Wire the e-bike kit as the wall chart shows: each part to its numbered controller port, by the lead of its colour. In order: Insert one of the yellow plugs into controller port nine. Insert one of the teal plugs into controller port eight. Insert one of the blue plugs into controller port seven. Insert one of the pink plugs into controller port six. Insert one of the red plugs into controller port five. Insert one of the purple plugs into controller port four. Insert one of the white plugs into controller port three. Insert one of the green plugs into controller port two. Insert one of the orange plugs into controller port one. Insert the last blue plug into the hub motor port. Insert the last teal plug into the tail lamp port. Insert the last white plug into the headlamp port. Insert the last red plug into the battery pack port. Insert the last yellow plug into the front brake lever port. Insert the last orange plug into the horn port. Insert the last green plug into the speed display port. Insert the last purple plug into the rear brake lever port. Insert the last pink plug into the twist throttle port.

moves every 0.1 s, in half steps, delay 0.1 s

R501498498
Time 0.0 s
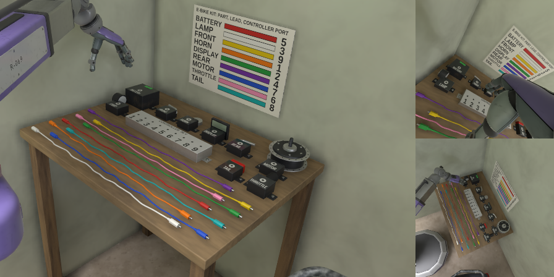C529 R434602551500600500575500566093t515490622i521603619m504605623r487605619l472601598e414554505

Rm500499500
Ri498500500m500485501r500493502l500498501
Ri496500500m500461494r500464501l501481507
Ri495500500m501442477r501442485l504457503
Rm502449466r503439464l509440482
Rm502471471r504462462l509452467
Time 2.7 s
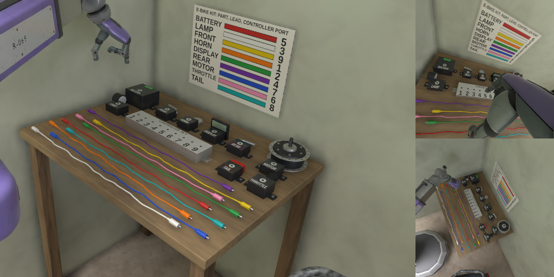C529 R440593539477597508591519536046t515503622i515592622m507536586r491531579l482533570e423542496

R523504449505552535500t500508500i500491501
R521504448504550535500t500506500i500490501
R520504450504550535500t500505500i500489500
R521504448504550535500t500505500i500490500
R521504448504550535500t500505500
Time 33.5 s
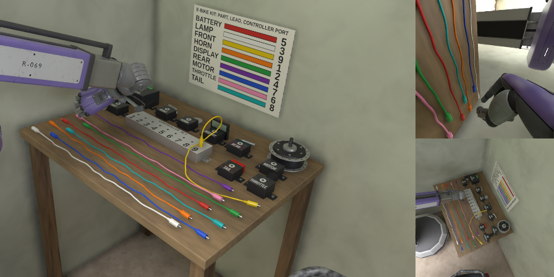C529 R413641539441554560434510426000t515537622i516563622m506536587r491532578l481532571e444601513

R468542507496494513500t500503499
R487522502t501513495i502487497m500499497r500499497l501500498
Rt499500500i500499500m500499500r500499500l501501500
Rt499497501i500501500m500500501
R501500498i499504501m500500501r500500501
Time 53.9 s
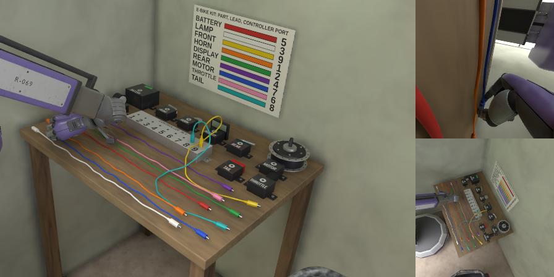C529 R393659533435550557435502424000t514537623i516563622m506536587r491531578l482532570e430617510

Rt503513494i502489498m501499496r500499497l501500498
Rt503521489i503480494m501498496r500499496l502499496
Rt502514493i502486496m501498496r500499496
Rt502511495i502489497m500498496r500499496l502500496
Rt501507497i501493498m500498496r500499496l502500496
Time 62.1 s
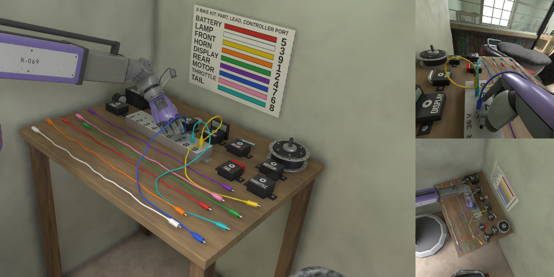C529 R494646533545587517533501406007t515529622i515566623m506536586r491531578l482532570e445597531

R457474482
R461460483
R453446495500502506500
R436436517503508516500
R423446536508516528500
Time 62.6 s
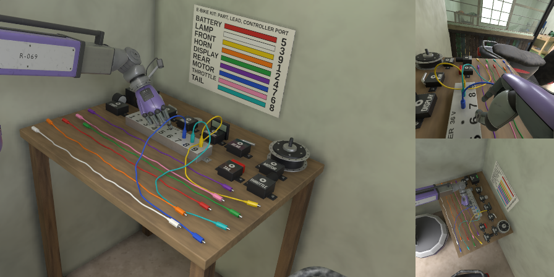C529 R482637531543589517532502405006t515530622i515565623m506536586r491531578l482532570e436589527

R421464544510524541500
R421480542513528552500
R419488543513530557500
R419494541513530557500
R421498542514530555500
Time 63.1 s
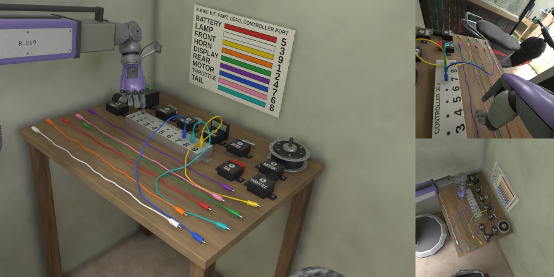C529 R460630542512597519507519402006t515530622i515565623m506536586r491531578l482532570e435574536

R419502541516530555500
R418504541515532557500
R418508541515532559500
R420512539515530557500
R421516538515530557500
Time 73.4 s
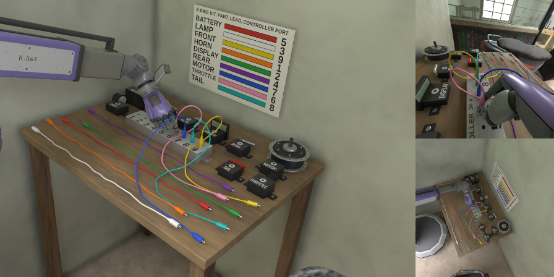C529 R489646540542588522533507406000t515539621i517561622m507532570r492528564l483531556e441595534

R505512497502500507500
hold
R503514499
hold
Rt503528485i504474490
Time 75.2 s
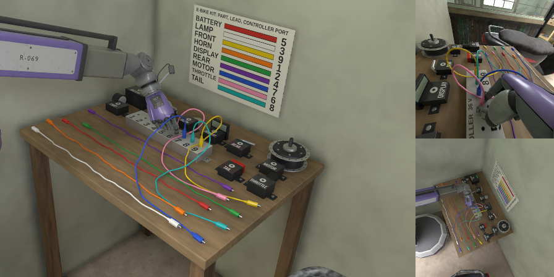C529 R489647539537588528533516407000t517538622i516559622m507532570r492528564l483531556e444593530

hold
R503516497501500503500
R504516495503500503500
R506516494504500506500
hold
R504518495
hold
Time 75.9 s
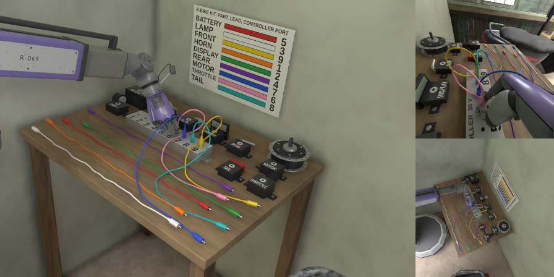C529 R489647539535588531533519408000t517537622i516558621m507532570r492528564l483531556e445592529

R503516497
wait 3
R503516497501500503500
R504518493505500504500
R507518492508502507500
hold
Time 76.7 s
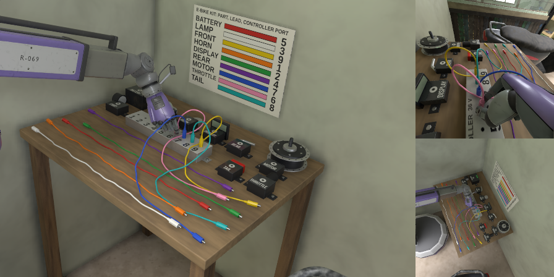C529 R489647539535588533533521408000t518536622i516558621m507532570r492528564l483531556e445592528

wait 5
R503518497
hold
hold
R502514501493500496500
R501512504486500491500
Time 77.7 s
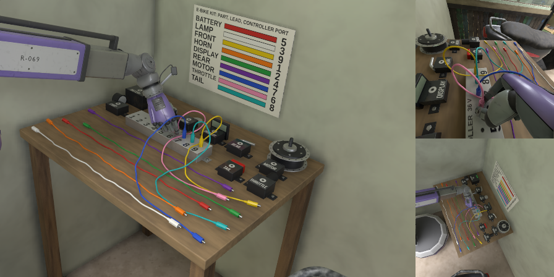C529 R489648538533588535532525408000t518535622i517556621m507532570r492528564l483531556e446592526

R500512506483502488500
R498512508483502486500
R497514510482500486500
R497514510483500488500
R499512508490500493500
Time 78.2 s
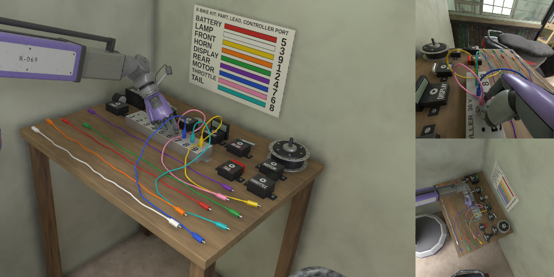C529 R489647539543587524533509406000t519538622i516559622m507532570r492528564l483531556e442595533

hold
hold
R501510504492500499500t500524488i504475491
R499508508486500498500t499521490i503479493
R499508508489500496500t499519492i503482495
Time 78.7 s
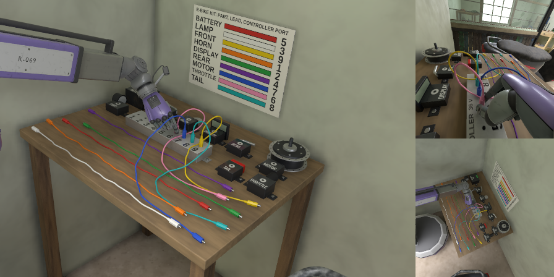C529 R489647540546587518534502406000t519540621i516561622m507532570r492528564l483531556e440597536

Rt499516493i502484495
Rt499514494i502485496
Ri502486496
Rt499513495
Ri502487497
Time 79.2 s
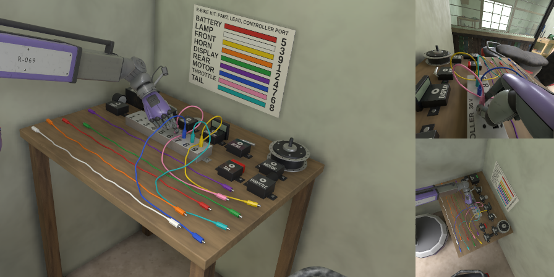C529 R488647541548586514534496406000t518540621i516562622m507532570r492528564l483531556e440599539

hold
Rt500513495i502488497
R503508499
R503510499t501519491i503480494m500500501r500501499l501500501
R502512501t501524488i503475491
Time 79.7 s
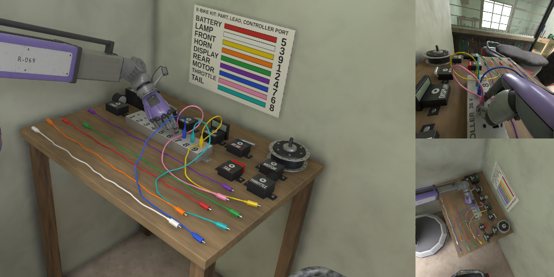C529 R488647541548586514534497406000t518540621i517562622m507532570r492528564l483531556e440599539

R500514500
Ri502474490
R503512499m500500499
R504514499
hold
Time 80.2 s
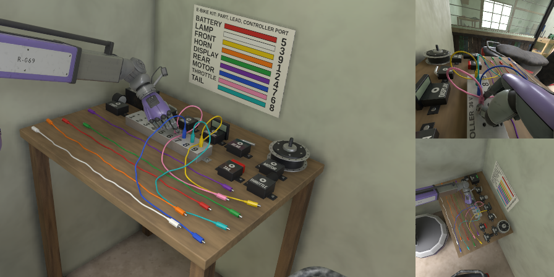C529 R488648541548586514534497406000t518541621i519562623m507532571r492529564l483531556e439600539

R503510499t503523489i502475491
R503512499
hold
hold
hold
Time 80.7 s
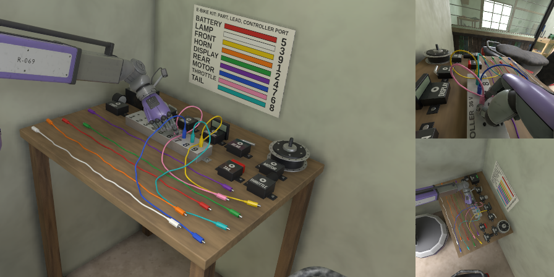C529 R488649541548586514534496406000t518541621i517562622m507532570r492529564l483531556e439600539

R504498495t502512495i501487496r500500499
R504496493t499500500i501500500r500500499l500500499
R504498493t500500499i500501500r499500500l500500499
Rt501501499r499500500l500500501
Rt501501499i500501500r500500501l500500501
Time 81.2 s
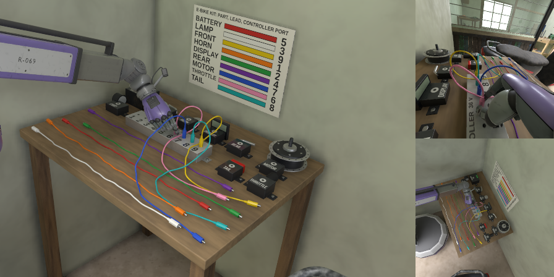C529 R488648540548587514534497406000t518537622i518563622m507532570r492529564l483531556e439600538

Rt501501499i500502500r501500500
Rt501497500i500505501m500500501r501500500
Rt499493500i498504500m500501508r500500503l500500506
Rt498491500i498502500m499501511r499499506l500500509
Rt497494501i498499500m499503512r499502509l500499508
R501498498t498498500m499503509r499502507l500501507
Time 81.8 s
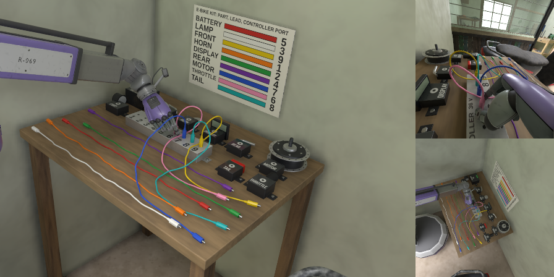C529 R489648540548587514534497406004t517531621i516568623m507533577r492529568l482531561e440600538

Rt499500500m500503505r499502505
Rm500501503l500502504
Rm500501502r500501503
R499498497t499501501i500499500l500501503
R487494494t500502500i501496500r500500501
R474488490t501509498i502490498m500499498r500499497l501500499
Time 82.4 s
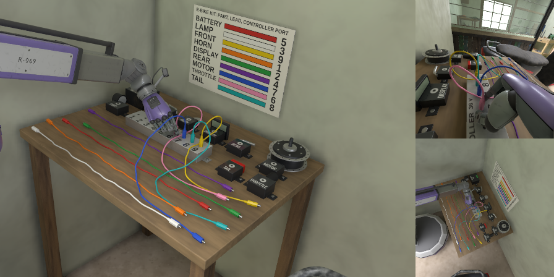C529 R489648540548587514534497406007t515529622i515566623m506536586r491531578l482532569e440600538

R463484486t500501500i500499500m500500501r500500499l500500501
R456480486i499503500m500500501
R456468486r500500501
R457454488499502502500
R445442501501506511500
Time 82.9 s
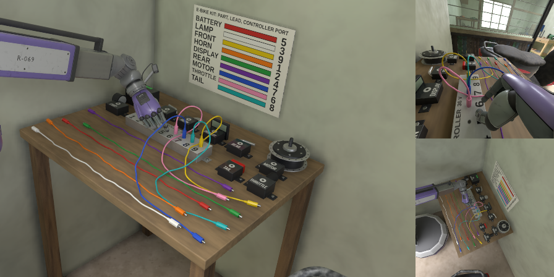C529 R480644538548587514534497406004t515531622i515564622m506536587r491531578l481532570e432595534

R427438517505512523500
R419450522509518537500
R419470524510524547500
R421484525510528554500
R419490524511530556500
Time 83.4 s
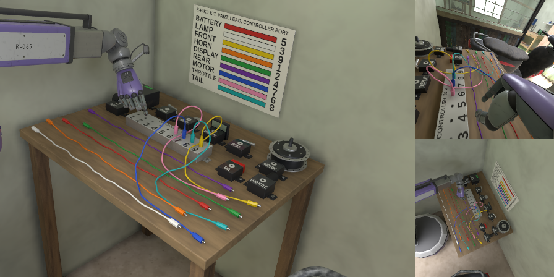C529 R461632541530594514522507403005t515530622i515565623m506536587r491531578l481532571e426579538

R419494522513528557500
R419498522513528557500
R419502522513528557500
R419506522513528559500
R419510522513528559500
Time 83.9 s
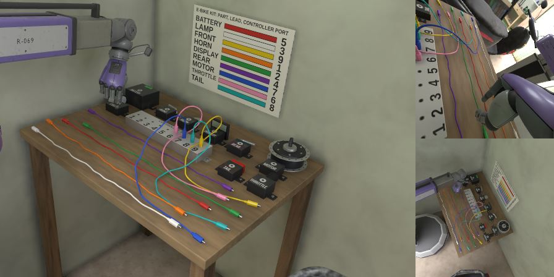C529 R439631547488597521490520403005t515530622i515565623m506536587r491531578l481532571e432573542

R419512522513528557500
R418516520513528557500
R418520520513530559500
R420524520513530557500
R420528520513528557500
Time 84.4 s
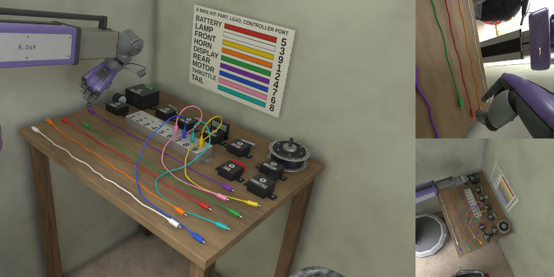C529 R417634554453579538457517411005t515530622i515565623m506536587r491531578l481532571e437582539

R421536519514528555500
R426544516513526550500
R441550513508518534500
R462550509
R480534504
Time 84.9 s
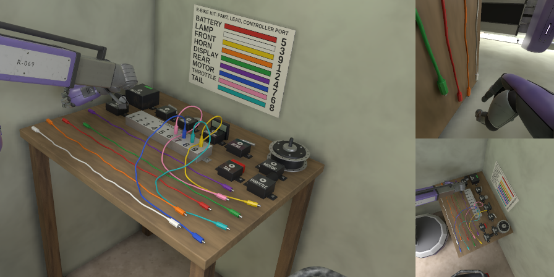C529 R397643559436552556435502424005t515530622i515565623m506536587r491531578l481532571e434604533

R494514500502500501500
hold
hold
hold
R501522498
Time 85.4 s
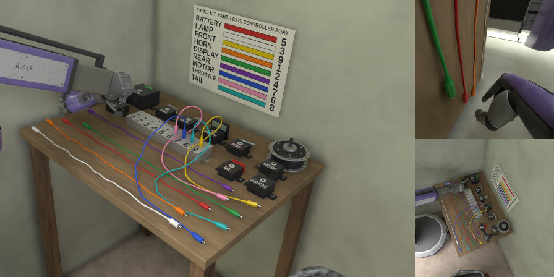C529 R394648560435550557434502424005t515530622i515565623m506536587r491531578l481532571e432609533

R501544498
R501550498
R501540498
R501526496
R501516498
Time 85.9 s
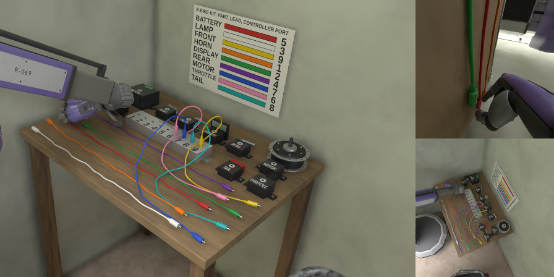C529 R394657560435550557434501424005t515530622i515565623m506536587r491531578l481532571e432617534

R501508498
R501502498
hold
Rt501499500
hold
Rt501504500i500498500
Rt501505500i501496499
R501498498t501505500
Rt501505500i500497500
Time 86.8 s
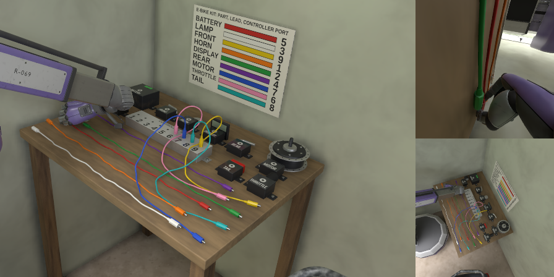C529 R394659560435550557434501425003t514532622i515564623m506536587r491531578l481532571e432618534

Rt501504500i500501500
Rt501504500
Rt501505500i500499500
Rt501505499i501496499
Rt501501500i500499500
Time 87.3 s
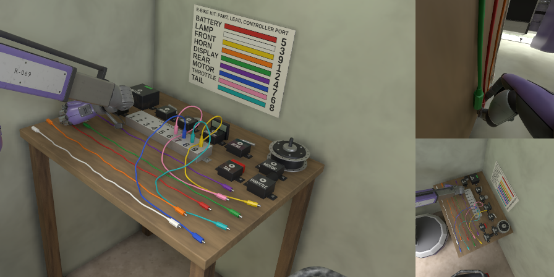C529 R394659560435550557434502425000t514537622i516564622m506536587r491531578l481532571e433618534

Rt502509496i501492498m500499498r500500498l501500499
Rt502516493i502485496m500498496r500499496l502499496
Rt502512495i502489497m500498496
Rm500498496r500499496l502499496
Rm500498496r500499496l502500496
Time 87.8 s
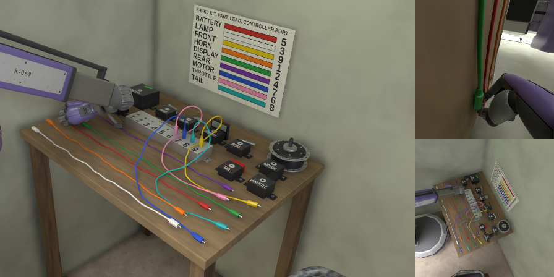C529 R394659560435550557434502424000t514539622i516562622m506536585r492531576l482531567e432618534

Rt502512495i502489497m501498496r500499496l501499496
Rt502514494i502486496m501498496r500499496l501499496
Rt502516493i502484496m500498496r500499496l501499496
Rt503518492i503481495m500499496r500499496
R501496498t501510496i501490497m500499496r500499496l500500498
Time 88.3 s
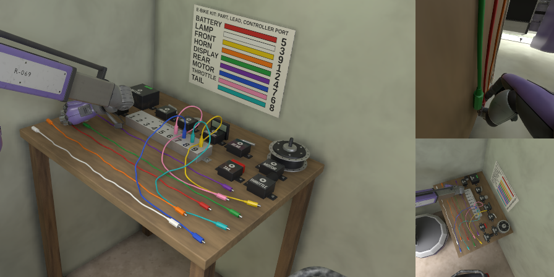C529 R394659560435550557434501425000t515539621i516562622m507534582r492529571l484530561e432618534

R501480498503500499500i501491498m500499496r500499496l500501498
R505460497506500496500i501492498m500499496r500500496
R513436494509498484500m500499496l500501499
R521418492511494472500m501499496r500500497l500501499
R532412491511488459500t502512496m501499496r500500497
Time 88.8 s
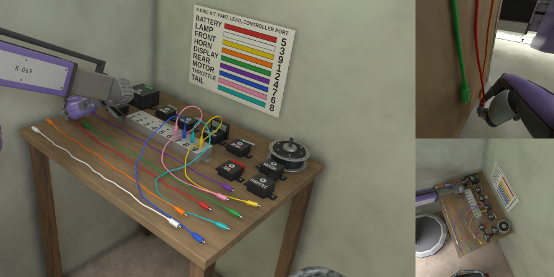C529 R396652560437551559435507424000t514538622i516561622m506533576r492528566l483531557e432610533

R543414491510486449500t502514494i502489497m500500496
R554418488511486440500t502517493i502487496r500501498
R562424484509486440500t503519492i503484495m500500497
R573430483505488439500t503520491i503481494
R579438483501490437500t503521490i503478493m500500499
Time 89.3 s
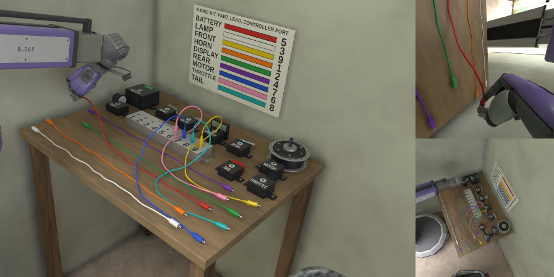C529 R408632557457569558455539420000t515539621i516561622m507532571r492529564l483531556e427579529

R586444481499492437500t503522490i503477492
R593452479497492436500
R602462478493492437500
R608470478487492437500
R612482479482494438500
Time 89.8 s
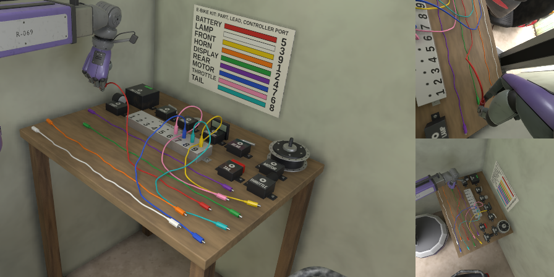C529 R431619553494583555488554417000t514539622i516561622m507532570r492529564l483531556e423561526

R612494477478492438500
R612510479472490443500
R607526480467490445500
R600548484462486450500
R585566485458484455500
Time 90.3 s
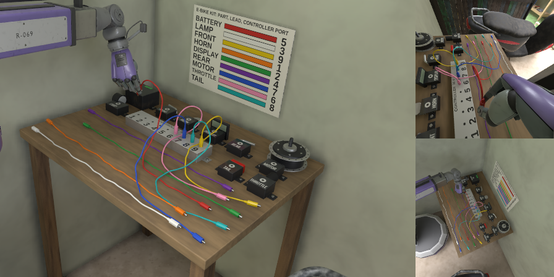C529 R461619547532586539518535408000t514539622i516561622m507532570r492529564l483531556e424565530

R562578489462486467500
R542580493471490480500
R523570495480494491500
R509556497488498498500
R503532499t505523489
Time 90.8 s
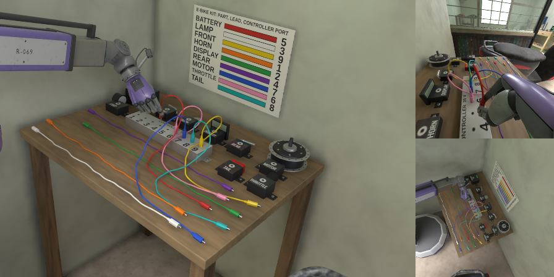C529 R476637544549585520534502406000t514539622i516561622m507532570r492529564l483531556e428589538

Rt504516493i502485495
Rt503510496i501491498
hold
hold
hold
